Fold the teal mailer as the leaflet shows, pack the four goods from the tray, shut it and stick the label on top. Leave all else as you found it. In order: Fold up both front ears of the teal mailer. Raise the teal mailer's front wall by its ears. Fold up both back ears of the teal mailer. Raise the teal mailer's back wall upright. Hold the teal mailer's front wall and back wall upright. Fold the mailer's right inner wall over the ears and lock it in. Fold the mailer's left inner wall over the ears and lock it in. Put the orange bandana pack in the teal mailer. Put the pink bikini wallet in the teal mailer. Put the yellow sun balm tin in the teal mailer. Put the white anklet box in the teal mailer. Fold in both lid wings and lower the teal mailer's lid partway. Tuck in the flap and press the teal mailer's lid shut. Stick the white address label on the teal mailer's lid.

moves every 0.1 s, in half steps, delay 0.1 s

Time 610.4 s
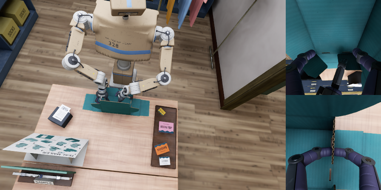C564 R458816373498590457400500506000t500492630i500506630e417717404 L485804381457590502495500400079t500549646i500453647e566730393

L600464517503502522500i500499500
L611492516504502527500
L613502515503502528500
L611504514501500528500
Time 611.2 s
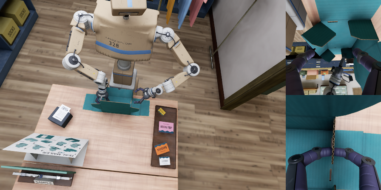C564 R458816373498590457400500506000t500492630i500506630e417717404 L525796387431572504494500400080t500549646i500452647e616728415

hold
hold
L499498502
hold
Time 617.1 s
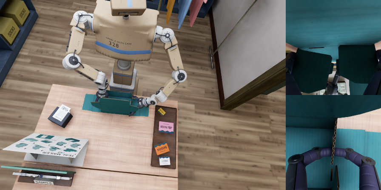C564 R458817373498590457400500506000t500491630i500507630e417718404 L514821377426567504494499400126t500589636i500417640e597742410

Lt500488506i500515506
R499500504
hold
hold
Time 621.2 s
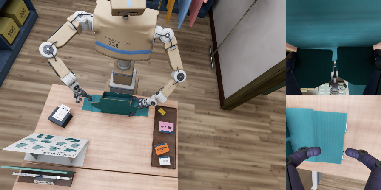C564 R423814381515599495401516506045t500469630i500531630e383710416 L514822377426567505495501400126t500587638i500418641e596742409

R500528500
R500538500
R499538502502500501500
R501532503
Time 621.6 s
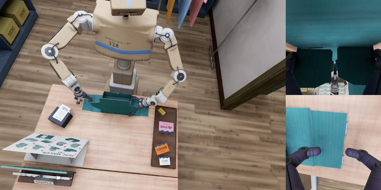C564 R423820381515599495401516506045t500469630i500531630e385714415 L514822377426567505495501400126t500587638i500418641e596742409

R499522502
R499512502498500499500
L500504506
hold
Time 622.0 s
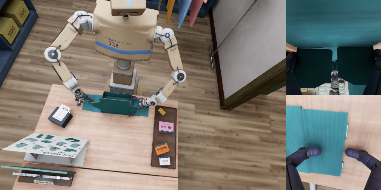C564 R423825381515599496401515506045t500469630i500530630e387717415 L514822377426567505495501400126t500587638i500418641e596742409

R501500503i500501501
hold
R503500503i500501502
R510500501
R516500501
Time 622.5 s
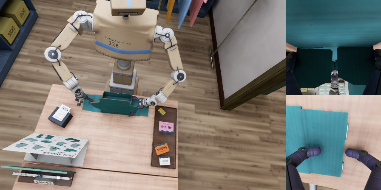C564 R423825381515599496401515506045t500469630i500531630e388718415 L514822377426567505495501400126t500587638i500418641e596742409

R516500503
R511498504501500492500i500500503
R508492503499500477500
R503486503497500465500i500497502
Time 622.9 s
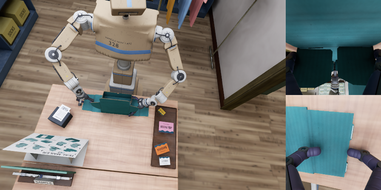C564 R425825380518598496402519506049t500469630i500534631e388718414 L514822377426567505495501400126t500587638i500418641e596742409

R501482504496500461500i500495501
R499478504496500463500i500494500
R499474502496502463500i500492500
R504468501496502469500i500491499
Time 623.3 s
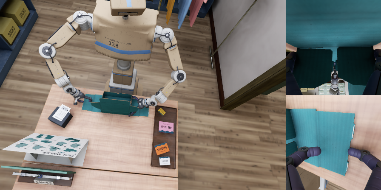C564 R425821380543590493410544505050t500469630i500536633e379719422 L514822377426567505495501400126t500587638i500418641e596742409

R510460501494502481500i500490498
R521452501493502489500i500489497
R530442499491504495500i500488497
R542436499490506499500i500488497
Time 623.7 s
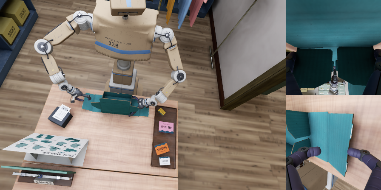C564 R426812380553584488416554505048t500469630i500534632e372717428 L514822377426567505495501400126t500587638i500418641e596742409

R551434500489506501500
R559434499490506505500i500498499e501468490
R566434497489508507500i500504501
R577440498489508509500i500506501
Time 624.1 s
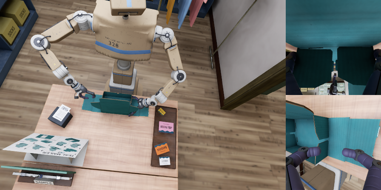C564 R438799379550584479415552505039t500469630i500525629e370711429 L514822377426567505495501400126t500587638i500418641e596742409

R583452498489506509500
R587466498492504506500
R594480498492504504500
R587492498492504499500
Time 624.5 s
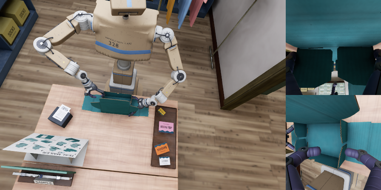C564 R456790378545585471412548505044t500469630i500530630e377707421 L514822377426567505495501400126t500587638i500418641e596742409

R574500499493504496500
R538502500493504496500
R484498503498500499500
R437494506502498501500e457482528
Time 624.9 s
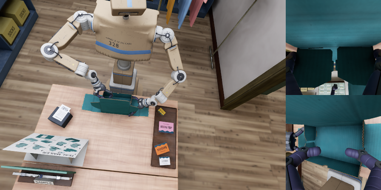C564 R468790377545582466413549505045t500469630i500530630e387710414 L514822377426567505495501400126t500587638i500418641e596742409

R409492508504498501500
R394490507506496502500
R390492508507496504500
R394500509505498504500
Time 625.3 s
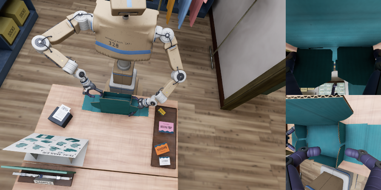C564 R448789378544584469412548505045t500469630i500530630e375706423 L514822377426567505495501400126t500587638i500418641e596743409

R396508508503498505500
R407514507503498505500
R429514506503500505500
R452510505
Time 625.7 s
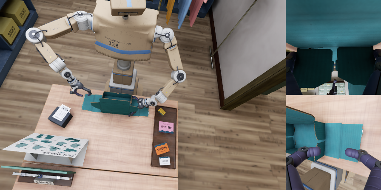C564 R426791380542586472411545505045t500469630i500530630e364704435 L514822377426567505495501400126t500587638i500418641e596743409

hold
R497498501
hold
hold
hold
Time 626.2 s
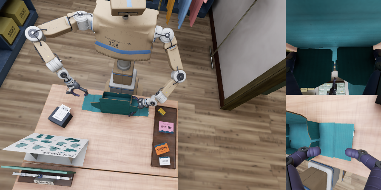C564 R422792380541587472410544505045t500469630i500530630e363704438 L514822377426567505495501400126t500587638i500418641e596743409

R499528502505498510500
R499560502513496519500e541512442
R499578502519496525500
R499588502520494530500
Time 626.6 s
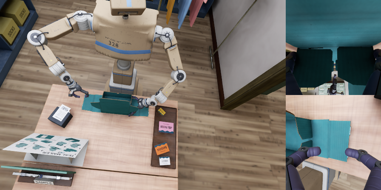C564 R422801380533592479407535506045t500469630i500530630e367706432 L514822377426567505495501400126t500587638i500418641e596742409

R499590504520494530500
R501584504518496529500
R503568503509498522500
R506546502503500511500 Li500520507
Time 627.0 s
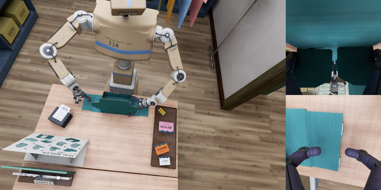C564 R421821381514599494401514506045t500469630i500530630e382714417 L514822377426567505495501400126t500587638i500418641e596742409

R508524503501500504500
R510506501
R514498503499500497500i500501501
R514498503499500496500
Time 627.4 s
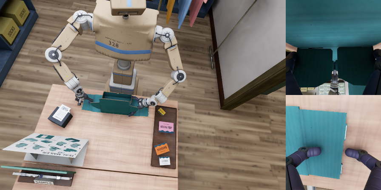C564 R423826381510599494401511506045t500469630i500530630e388718414 L514822377426567505495501400126t500587638i500418641e596742409

R509494503499500485500
R506488502499500472500
R501484503497500465500
R501482503497500463500i500499501
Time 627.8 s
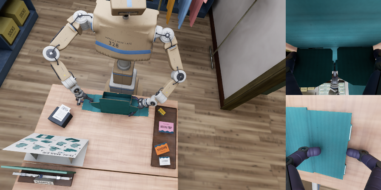C564 R424824381524597494403524506047t500469630i500532631e385718417 L514822377426567505495501400126t500587638i500418641e596742409

R501480503497500463500
R504476501497500465500i500497500
R506472500497500472500
R513470500497502478500i500496500
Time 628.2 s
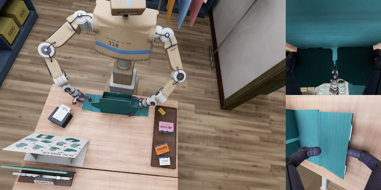C564 R425820381547588492412548505048t500469630i500533631e377719424 L514822377426567505495501400126t500587638i500418641e596742409

R519468500496502486500i500495500
R518468502496502494500i500496499
R521466501494504500500
R521466501495504503500
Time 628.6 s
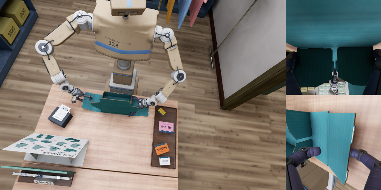C564 R429813380554583488417555505044t500469630i500530631e373718428 L514822377426567505495501400126t500587638i500418641e596742409

R512480502
R506492502i500499499
hold
hold
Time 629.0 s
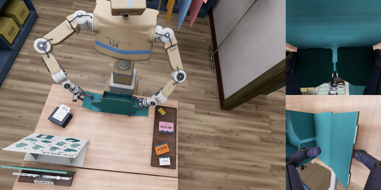C564 R431810380553584486416554505044t500469630i500529631e372716428 L514822377426567505495501400126t500587638i500419641e596742409

R515472501496502505500
R534446501492504510500i500500499
R552434501489506513500i500499500
R568432499487508515500i500499500e521466469
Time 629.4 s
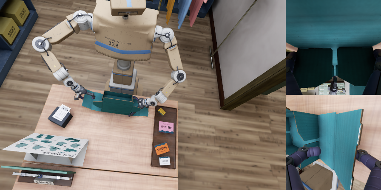C564 R436803380549585482414550505045t500469630i500530630e371713428 L514822377426567505495501400126t500587638i500419641e596742409

R579440497488508511500i500499500
R588452496487506506500
R594464496490504499500
R594478498492504493500i500498500
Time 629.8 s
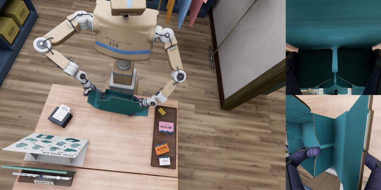C564 R453791378542586471411545505046t500469630i500532630e377708421 L514822377426567505495502400126t500587638i500419641e596742409

R583492498492504493500
R565500501492504493500
R514498503i500497500
R465494505501500498500
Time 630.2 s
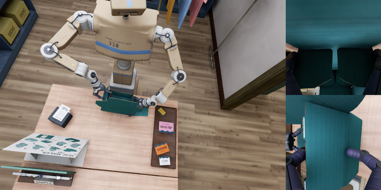C564 R468790377544583466413549505048t500469630i500534630e387711414 L515822377426567505495502400126t500587638i500419641e596742409

R424494506504498501500i500495500e448482535
R401492507506496502500e435472548
R392492508506496502500
R392494508505496504500i500499499
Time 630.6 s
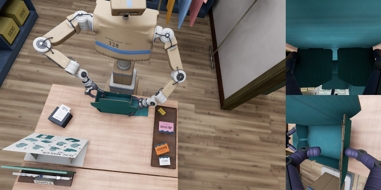C564 R451789378544584469413548505044t500469630i500529631e376708421 L514822377426567505495502400126t500587638i500419641e596743409

R392502508504498506500i500501500
R398512508504500506500i500502500
R416514506503500505500
R439512505501500504500
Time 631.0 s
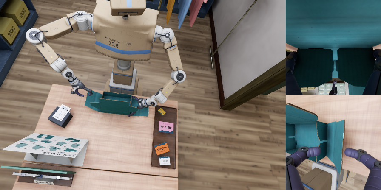C564 R428791380542586472411545506044t500469630i500529631e365705434 L514822377426567505495502400126t500587638i500419641e596742409

R467506504
hold
hold
hold
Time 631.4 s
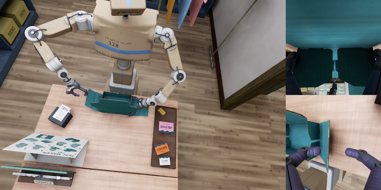C564 R422792380541587472410544506045t500469630i500530631e362705438 L514822377426567505494502400126t500587638i500419641e596742409

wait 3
R504496501
hold
R501498503
hold
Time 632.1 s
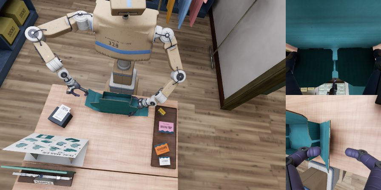C564 R422792380541587472410544506045t500469630i500530631e363705438 L514822377426567505494502400126t500587638i500419641e596742409

R497500503
R477514505499500502500
R457536509
R459564509
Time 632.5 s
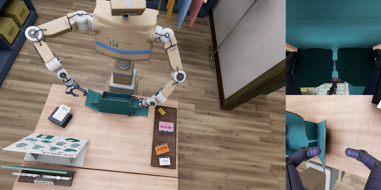C564 R419795380540587472410543506045t500469630i500530631e362706439 L514822377426567505494502400126t500587638i500419641e596742409

R471584505
R488586504
R503572503499502497500e520538479
R530544499497502484500
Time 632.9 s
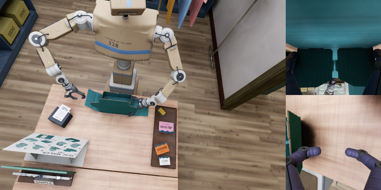C564 R413812381541587472410544506045t500469630i500530631e363714439 L514822377426567505494502400126t500587638i500419641e596742409

R552520496497500472500
R567494495497500463500
R578474494496502461500
R582462496496500469500
